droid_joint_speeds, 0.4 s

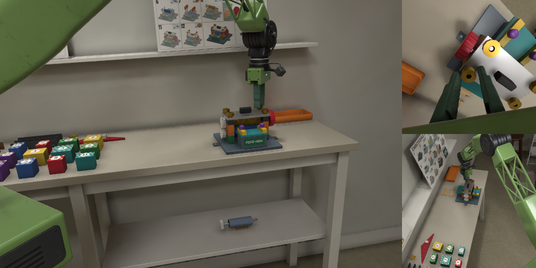R joints 5 52 84 0 44 80, 980 -78 114, 0 0 -100, -100 -9 0, 31. Torso joints 681. Base. Camera -22 -498 382, 79 53 -32, 54 -84 -5

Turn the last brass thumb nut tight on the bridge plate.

[0.00, 0.00, 0.00, 0.00, -0.01, -1.51, 0.70, 0.000, 0.000, 0.000, 0.000]
